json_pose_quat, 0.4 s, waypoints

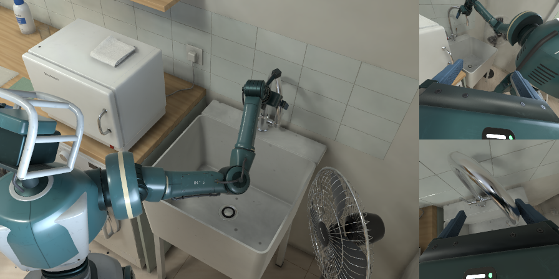R 392 -763 595, 46 -51 -73, -73 -69 2, 110. L 318 70 709, -27 -91 -32, -95 30 -5, 110. Camera -669 -254 1613, 66 -18 -73, -24 -97 2
{"right": {"position": [0.392, -0.763, 0.595], "rotation": [0.153, 0.854, -0.365, 0.338], "gripper": 0.110}, "left": {"position": [0.318, 0.070, 0.709], "rotation": [0.459, 0.470, -0.663, 0.360], "gripper": 0.110}}

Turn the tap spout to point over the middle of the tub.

{"right": {"position": [0.414, -0.717, 0.595], "rotation": [0.170, 0.829, -0.420, 0.327]}, "left": {"position": [0.319, 0.070, 0.709]}}
